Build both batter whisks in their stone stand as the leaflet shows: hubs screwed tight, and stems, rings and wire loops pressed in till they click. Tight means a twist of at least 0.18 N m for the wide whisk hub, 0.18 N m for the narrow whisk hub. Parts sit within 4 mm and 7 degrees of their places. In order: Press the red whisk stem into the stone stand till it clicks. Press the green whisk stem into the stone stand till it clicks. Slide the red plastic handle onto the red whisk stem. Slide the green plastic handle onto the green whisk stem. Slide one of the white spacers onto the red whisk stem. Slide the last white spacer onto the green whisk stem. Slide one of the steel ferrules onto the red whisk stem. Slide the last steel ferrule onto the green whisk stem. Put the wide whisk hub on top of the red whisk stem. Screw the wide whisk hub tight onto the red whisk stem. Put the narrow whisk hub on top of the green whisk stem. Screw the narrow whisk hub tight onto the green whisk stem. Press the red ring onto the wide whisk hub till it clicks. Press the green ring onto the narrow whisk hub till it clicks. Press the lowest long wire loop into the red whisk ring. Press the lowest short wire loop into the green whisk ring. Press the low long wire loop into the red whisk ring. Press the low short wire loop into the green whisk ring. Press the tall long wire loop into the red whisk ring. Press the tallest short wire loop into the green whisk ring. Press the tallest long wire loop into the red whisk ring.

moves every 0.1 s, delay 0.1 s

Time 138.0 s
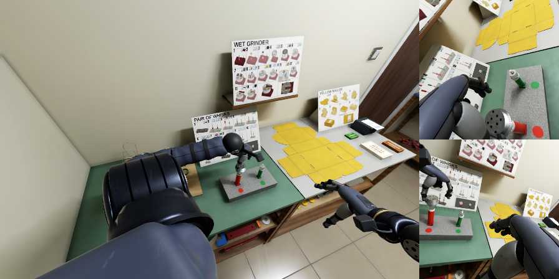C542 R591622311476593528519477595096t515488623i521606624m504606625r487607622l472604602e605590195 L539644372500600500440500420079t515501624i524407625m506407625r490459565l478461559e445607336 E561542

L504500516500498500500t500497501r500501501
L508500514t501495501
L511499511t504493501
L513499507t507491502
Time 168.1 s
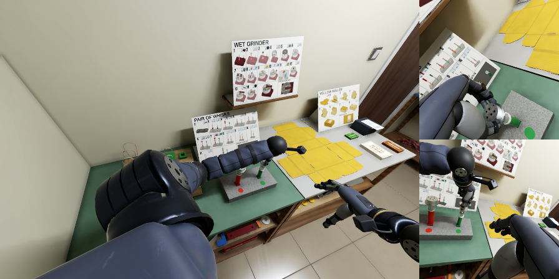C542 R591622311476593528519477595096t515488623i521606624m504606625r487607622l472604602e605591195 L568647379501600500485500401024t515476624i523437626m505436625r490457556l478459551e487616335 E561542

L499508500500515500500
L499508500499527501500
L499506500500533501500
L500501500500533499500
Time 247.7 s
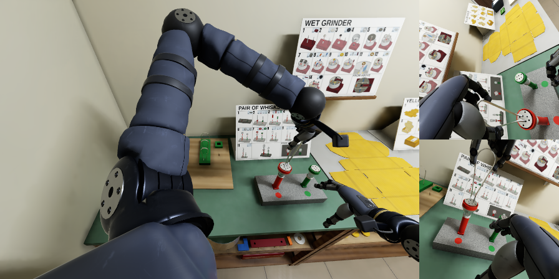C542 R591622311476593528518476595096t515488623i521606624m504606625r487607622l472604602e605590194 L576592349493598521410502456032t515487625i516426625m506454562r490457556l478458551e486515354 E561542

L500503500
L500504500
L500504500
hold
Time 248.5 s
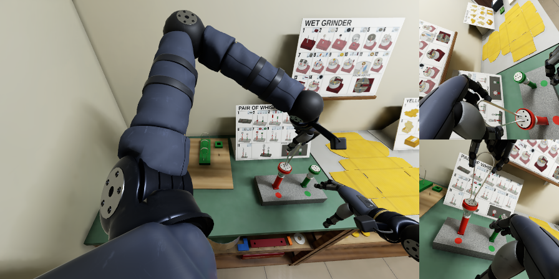C542 R591622311476593528518477595096t515488623i521606624m504606625r487607622l472604602e605590194 L576594349493598521410502456032t515487625i516426625m506454562r490457556l478458551e487516354 E561542

L500506500
L500503500
L499506500
L499510500
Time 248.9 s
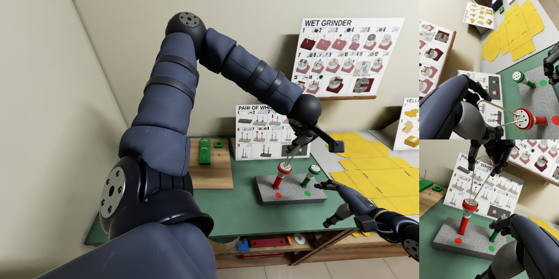C542 R591622311476593528518476595096t515488623i521606624m504606625r487607622l472604602e605590195 L576596349493598521410503456032t515487625i516426625m506454561r490457556l478458551e488517354 E561542

L499512501
L499514501
Lt501485498i501507499
hold
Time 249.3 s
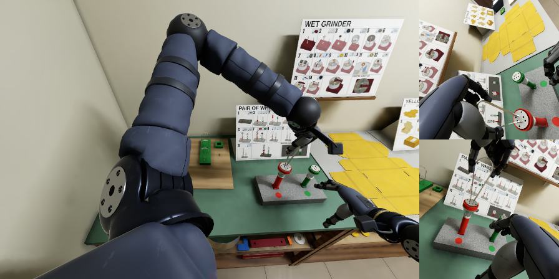C542 R591622311476593528518476595096t515488623i521606624m504606625r487607622l472604602e606591195 L577597349494597521410504456033t515488625i516427625m506454560r490457556l478458551e489517355 E561542

L499507502
L499502502
L500498501
L500496501
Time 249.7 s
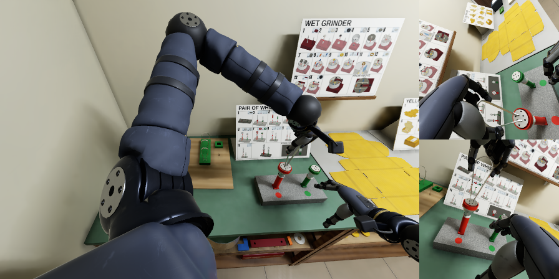C542 R591622311476593528518476595096t515488623i521606624m504606625r487607622l472604602e605590195 L576596349493598521410503456032t515488624i516426625m506454561r490457556l478458551e488517354 E561542

L500496501
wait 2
Lt499490499i500506499
Lt500497500i500502500
Lt500501500i500499500
Lt500502500i500498500
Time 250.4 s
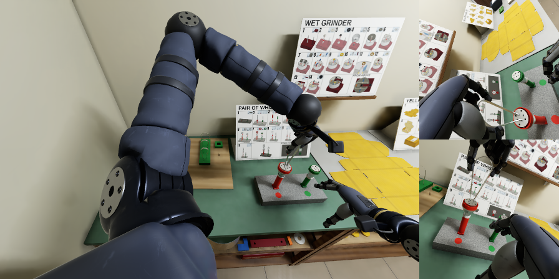C542 R591622311476593528518477595096t515488623i521606624m504606625r487607622l472604602e605590194 L576596349492598521410502456033t516488625i516425625m506455562r490457556l478458551e487516354 E561542

Lt500502500i500496500
L500499500t500503500i500496500m500500499
Lt499505500i499492500m500501505r500502504l500502504
Li499493500m500501506r500501504l500501503
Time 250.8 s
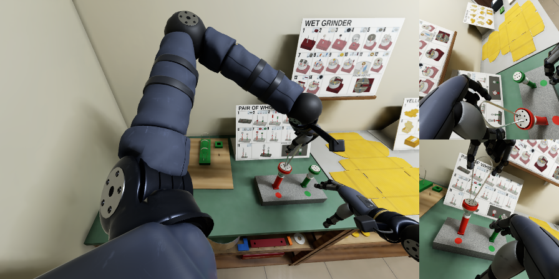C542 R591622311476593528518476595096t515488623i521606624m504606625r487607622l472604602e605590195 L576595349493598521410503456039t516492625i516422625m506455563r490457556l478458551e487516354 E561542

Lm500500507r500502507l501502506
Lt499498500m500500506r500500504l501501503
Lt500497500m500501505r500500504l500500502
Lt500497500m500500502r500500502l500500502
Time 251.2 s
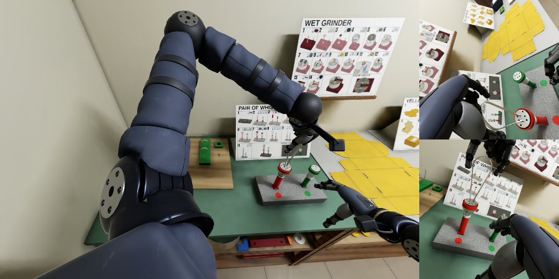C542 R591622311476593528518477595096t515488623i521606624m504606625r487607622l472604602e605590194 L576595349493598521410503456045t515495625i515415625m506456570r490459562l478461556e487516354 E561542

L500498499m500500503r500500502
L500487500m500500503
L499473501m500500503r500501501l501500502
L491466504500501500500m500500501r500501501
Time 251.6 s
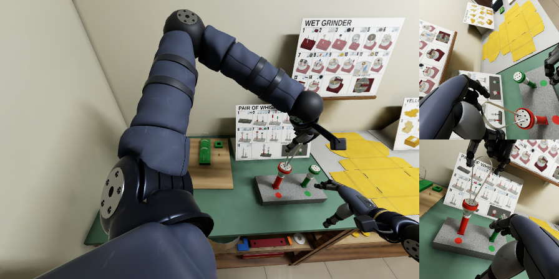C542 R591622311476593527518477595096t515488623i521606624m504606625r487607622l472604602e605590194 L576593349492598521410502456042t515493625i515415625m506456574r490459565l478461558e486515353 E561542

L480468509500502500500
L466486517500504500500r500500501e455517508
L456507523500505501500e446535513
L453519525500506501500e443548511
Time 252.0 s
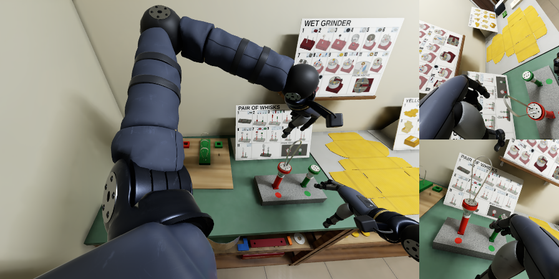C542 R590622311476593528518476595096t515488623i521606624m504606625r487607622l472604602e605590195 L568581353493598521409503459042t515492625i515415625m506456575r490460566l479461560e472516355 E561542

L454521524501507501500e442560506
L456520522501507501500
L458520520501507501500
L458521520501507501500e464596482
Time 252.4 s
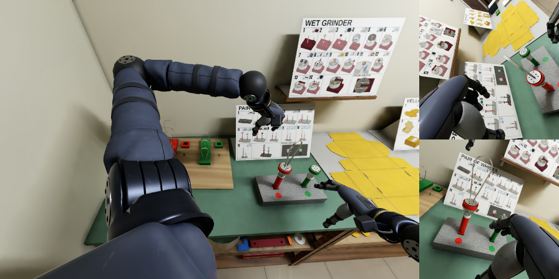C542 R591622311476593527518477595096t515488623i521606624m504606625r487607622l472604602e605590194 L548589364495597522405502468042t515492625i515415625m506456575r490460566l479461560e447543357 E561542

L456523522500508502500e472588472
L454524524500508502500e475571465
L454524524501507502500
L453525523501507502500
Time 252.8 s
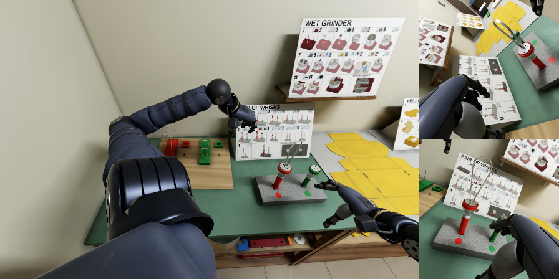C542 R591622310476593527518477595096t515488623i521606624m504606625r487607622l472604602e605590194 L529599373498597523402502480042t515492625i515415625m506456575r490460566l479461560e434581345 E561542

L454525523501507501500
L456528523501507501500
L458530522501507502500
L461534520501507502500
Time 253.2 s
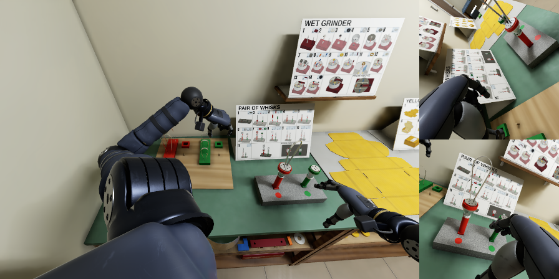C542 R591622311476593528518476595096t515488623i521606624m504606625r487607622l472604602e605590195 L509611383499597524400501491042t515492625i515415625m506456575r490460566l479461560e427596331 E561542

L466537517501506501500
L476537512501504500500
L488534506501502500500
L496522502
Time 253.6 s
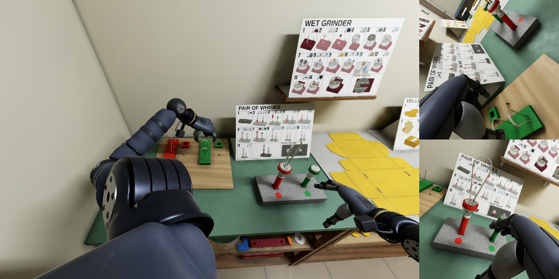C542 R591622311476593528518476595096t515488623i521606624m504606625r487607622l472604602e605590194 L495626390501597525400501500042t515492625i515415625m506456575r490460566l479461560e424601322 E561542

L499508500
hold
hold
hold
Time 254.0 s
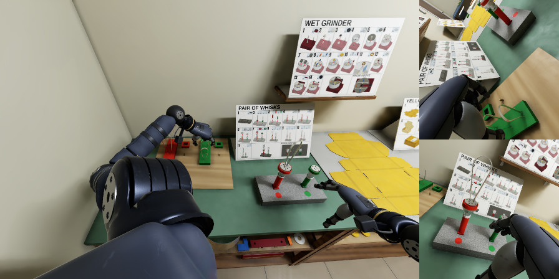C542 R591622311476593528518477595096t515488623i521606624m504606625r487607622l472604602e605590194 L494632391500597526400500500042t515492625i515415625m506456575r490460566l479461560e424603320 E561542

hold
L501514501t500496500i500505500
L501527501500499500500
L500526500
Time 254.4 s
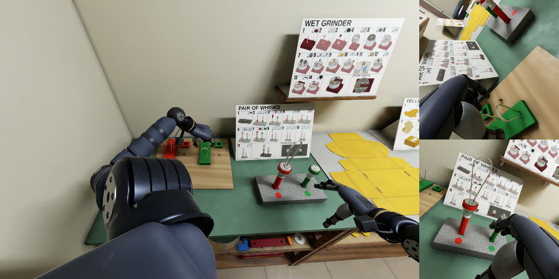C542 R591622311476593528518476595096t515488623i521606624m504606625r487607622l472604602e605590195 L494636391500597526400500500039t515491625i515417625m506456575r490460566l479461560e424603320 E561542

L501519500500500500500t500497500
L500510500i500504500m500500499r500500499
Li500501500r500501500
L500500499t500498500i500503500r500500499
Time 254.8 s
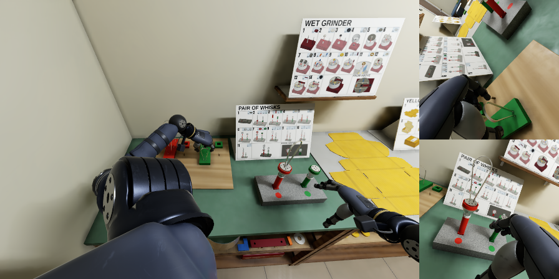C542 R591622311476593528518477595096t515488623i521606624m504606625r487607622l472604602e605590194 L494643391500597526400500500033t515487625i515421625m506456574r490460566l479461560e425606318 E561542

Lt500499500i500498500r500500501
Lt500497500i500504500
Lt500489500i500505500
Lt500490500
Lt500495500i500505500
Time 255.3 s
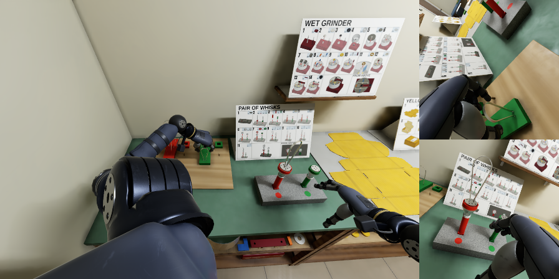C542 R591622311476593528518477595096t515488623i521606624m504606625r487607622l472604602e605590194 L494643391500597526400500500028t515483625i515424625m506456574r490460567l479461560e425606318 E561542

Li500501500r500500499
Lt500497499i500506499l500500499
Lt501491498i501509498m500500497r500500497l500500497
Lt501488498i501511498r500500497
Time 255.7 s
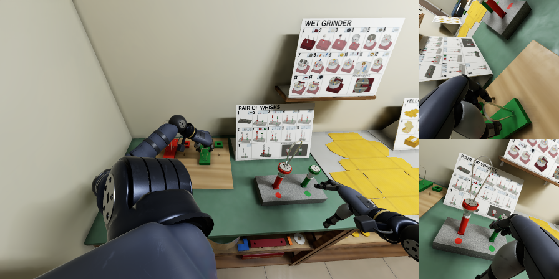C542 R591622311476593528518477595096t515488623i521606624m504606625r487607622l472604602e605590194 L494643391500597526400500500022t515479625i515427625m506456574r490460566l479461559e425606318 E561542

L500499499t501489498m500500497r500500497
L500496499t501488498i501511498m500500497r500500497l501499498
L500492500m500500497r500500497l501499498
L500487500t500489498m500500497r500500497l501499498
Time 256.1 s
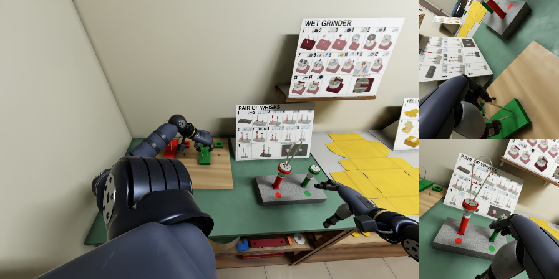C542 R591622311476593528518477595096t515488623i521606624m504606625r487607622l472604602e605590194 L494642391500597526400500500021t515478624i515428625m506456569r490460562l479460556e425606318 E561542

L500485500m500500497r500500497l500500498
L500483500
L500483500m500500497r500499497l500500498
L500489500
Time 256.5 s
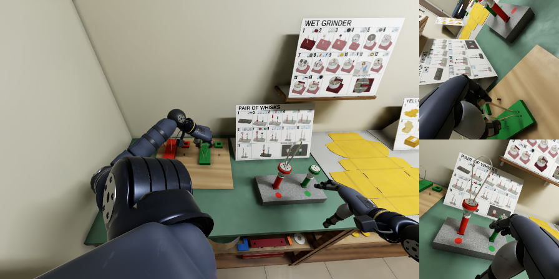C542 R591622311476593528518477595096t515488623i521606624m504606625r487607622l472604602e605590194 L494635391500597526400500500021t515478624i515428625m506456566r490460559l479460554e424604320 E561542

hold
Lm500499498r499499499l500499498
hold
L502498499
L510490497r500498499
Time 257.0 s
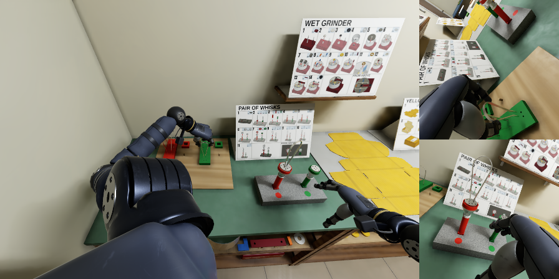C542 R591622311476593528518477595096t515488623i521606624m504606625r487607622l472604602e605590194 L494634391500597526400500500021t515478624i515428625m506455563r490459557l478459551e424603320 E561542

L520482496
L533477497500499500500e507488522
L543477500
L548478505500499500500
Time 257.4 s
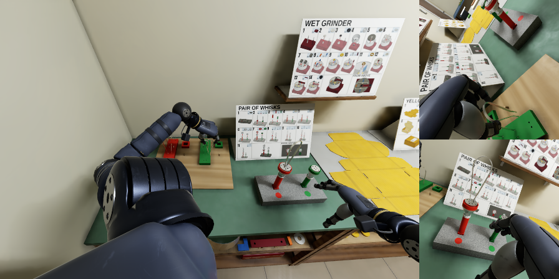C542 R591622311476593528518476595096t515488623i521606624m504606625r487607622l472604602e605591195 L503627390500597526400500499021t515478624i515428625m506455563r490457556l478458551e426600326 E561542

L549481510500499500500
L549483513500499500500
L548484513500499499500
L543485512500498499500
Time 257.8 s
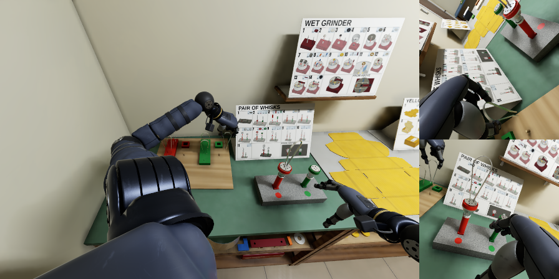C542 R591622311476593527518477595096t515488623i521606624m504606625r487607622l472604602e605590194 L524619394498597525400499498021t515478624i515428625m506455563r490457556l478458551e436590343 E561542

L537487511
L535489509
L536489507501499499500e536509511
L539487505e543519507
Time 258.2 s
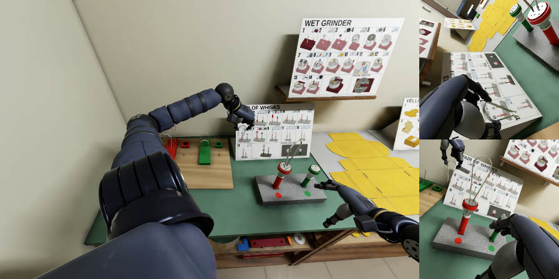C542 R591622311476593528518476595096t515488623i521606624m504606625r487607622l472604602e605590195 L541613398498597525400499496021t515478624i515428625m506455563r490457556l478458551e448579354 E561542

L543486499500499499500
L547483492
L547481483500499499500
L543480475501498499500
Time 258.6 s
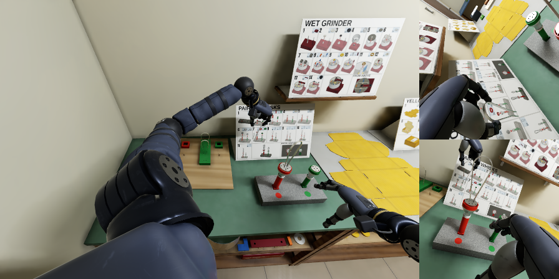C542 R591622311476593527518477595096t515488623i521606624m504606625r487607622l472604602e605591194 L559607398498597525400499494021t515478624i515428625m506455563r490457556l478458551e468586357 E561542

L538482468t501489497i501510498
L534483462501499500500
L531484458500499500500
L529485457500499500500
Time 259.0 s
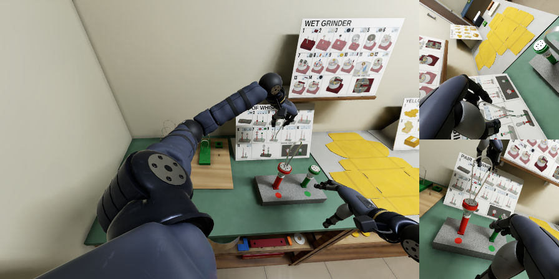C542 R591622311476593527518477595096t515488623i521606624m504606625r487607622l472604602e605591194 L576599385498597526400500492018t515476624i515431625m506455562r490457556l478458551e485587357 E561542

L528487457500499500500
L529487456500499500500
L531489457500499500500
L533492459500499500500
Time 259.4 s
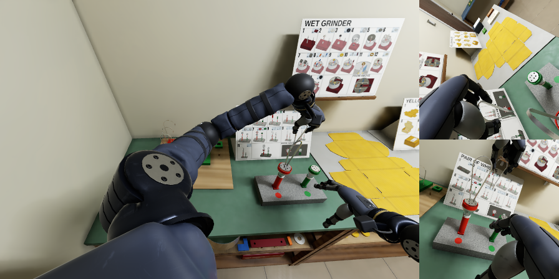C542 R591622311476593527518477595096t515488623i521606624m504606625r487607622l472604602e605591194 L589593366497597526401500490018t515476624i515431625m506455562r490457556l478458551e499588354 E561542

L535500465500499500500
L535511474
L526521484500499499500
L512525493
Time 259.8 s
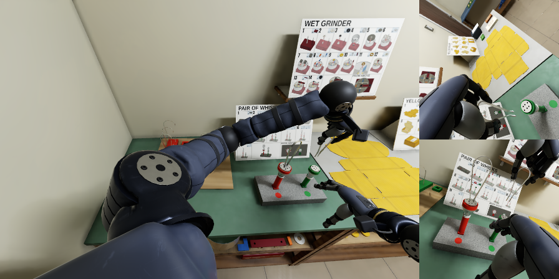C542 R591622311476593528518476595096t515488623i521606624m504606625r487607622l472604602e605591195 L604593351496597526401499488018t515476624i515431625m506455562r490457556l478458551e515587347 E561542

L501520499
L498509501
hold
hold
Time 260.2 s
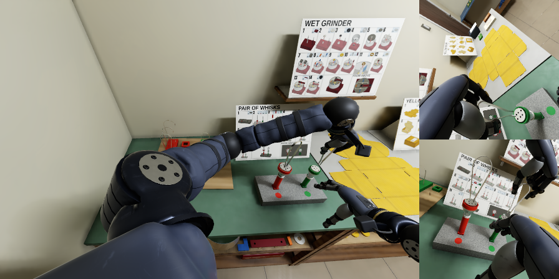C542 R591622311476593527518477595096t515488623i521606624m504606625r487607622l472604602e605591194 L607601349497597526401500488018t515476624i515431625m506455562r490457556l478458551e515591345 E561542

L500504500
L499509501
L499511501
L499510500
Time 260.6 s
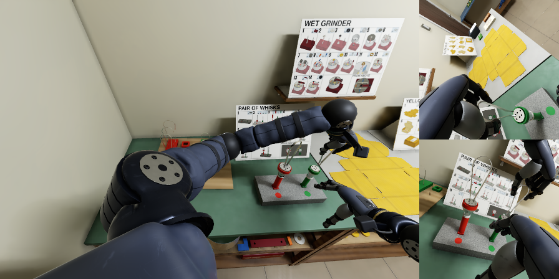C542 R591622311476593528518476595096t515488623i521606624m504606625r487607622l472604602e605591195 L607603350497597526401500488018t515476624i515431625m506455562r490457556l478458551e514592345 E561542

L500506500
hold
hold
hold
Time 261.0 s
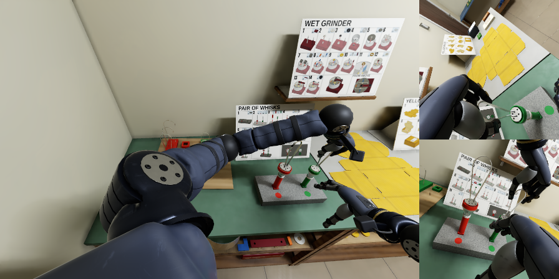C542 R591622311476593528518477595096t515488623i521606624m504606625r487607622l472604602e605591195 L607606350497597526401500488018t515476624i515431625m506455562r490457556l478458551e513593345 E561542

L499501500
L500502501
L500502501
L500502500
L500503500
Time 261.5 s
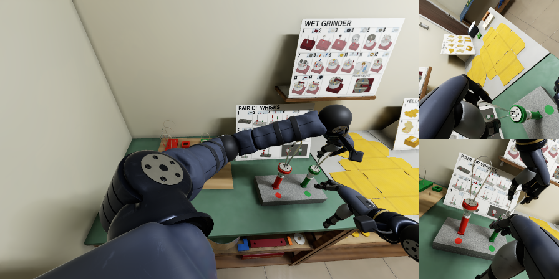C542 R591622311476593528518477595096t515488623i521606624m504606625r487607622l472604602e605591194 L607607350497597526401500488018t515476624i515431625m506455562r490457556l478458551e513594345 E561542

L500503500
L500503500
L500503500
hold
